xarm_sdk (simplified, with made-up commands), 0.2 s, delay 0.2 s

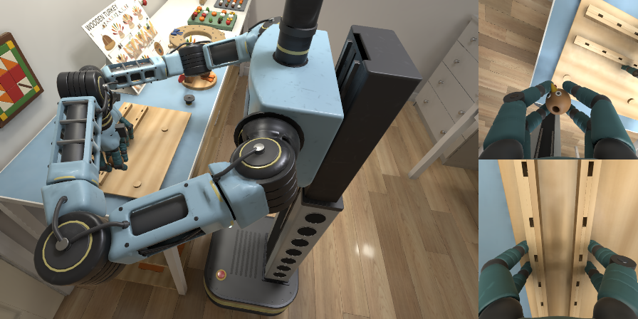R 569 -96 811, 0 0 -100, -100 0 0, 78, tips 19 -47 131, 19 47 131, -19 47 131, -19 -47 131. L 435 102 939, -1 -1 -100, 35 -94 0, 11, tips 19 14 131, 19 -14 131, -19 -15 131, -19 13 131. Base. Camera 105 484 1468, 3 -66 -75, -99 -14 8
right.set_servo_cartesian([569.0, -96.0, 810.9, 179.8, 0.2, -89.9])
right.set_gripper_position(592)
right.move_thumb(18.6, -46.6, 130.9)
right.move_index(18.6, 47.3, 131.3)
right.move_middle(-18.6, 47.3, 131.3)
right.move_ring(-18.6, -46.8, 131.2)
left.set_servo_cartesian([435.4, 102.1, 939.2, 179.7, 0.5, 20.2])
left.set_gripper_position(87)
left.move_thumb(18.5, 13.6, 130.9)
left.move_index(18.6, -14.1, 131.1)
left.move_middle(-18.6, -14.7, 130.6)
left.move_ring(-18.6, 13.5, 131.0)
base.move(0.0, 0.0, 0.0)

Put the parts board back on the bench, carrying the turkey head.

right.set_servo_cartesian([568.5, -95.2, 806.4, 179.2, 0.2, -89.9])
right.set_gripper_position(480)
right.move_thumb(18.5, -10.3, 124.1)
right.move_index(19.6, -6.7, 116.3)
right.move_middle(-17.6, -4.8, 117.3)
right.move_ring(-17.6, 3.1, 117.3)
left.set_servo_cartesian([435.2, 102.3, 939.6, 179.7, 0.5, 20.2])
left.set_gripper_position(86)
left.move_thumb(18.6, 13.7, 131.0)
left.move_index(18.6, -14.0, 131.1)
left.move_middle(-18.6, -14.5, 130.6)
left.move_ring(-18.6, 13.2, 131.2)
